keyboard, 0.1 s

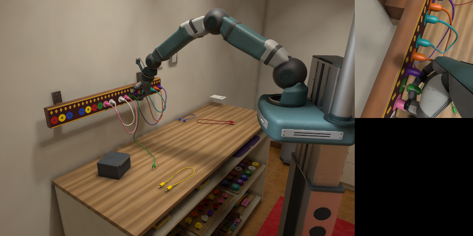R -234 403 1293, -79 60 -15, 43 71 56, 2, tips 17 35 106, 18 59 108, 7 45 63. Base. Camera 1506, 0 37 93, 100 0 0

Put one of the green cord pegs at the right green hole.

> a2 w1 x2
